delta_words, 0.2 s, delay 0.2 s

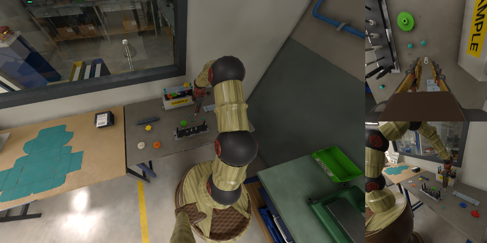R 117 812 638, 0 100 -1, -27 1 96, 27. Base. Camera 891, 0 84 54, 100 0 0

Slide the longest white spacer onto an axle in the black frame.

R down 6 tipaway 1 B500500500
